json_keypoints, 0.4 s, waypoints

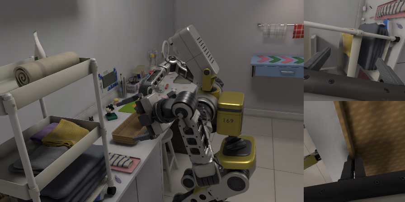R 389 -30 799, 0 0 -100, 100 -1 0, 5. L 193 562 1131, 90 -15 -41, -40 7 -91, 110. Base. Camera -159 1219 1492, 35 -86 -37, -93 -36 -6
{"right": {"points": [388.5, -30.4, 919.4, 376.3, -30.1, 799.4, 401.0, -30.3, 799.4]}, "left": {"points": [84.4, 579.4, 1179.5, 166.8, 566.3, 1071.7, 218.5, 557.4, 1190.1]}, "base": [0.0, 0.0, 0.000]}

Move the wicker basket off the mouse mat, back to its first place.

{"right": {"points": [387.7, -31.0, 910.3, 378.7, -30.4, 790.2, 399.1, -30.8, 790.4]}, "left": {"points": [84.2, 579.5, 1179.5, 166.6, 566.4, 1071.7, 218.4, 557.5, 1190.1]}}
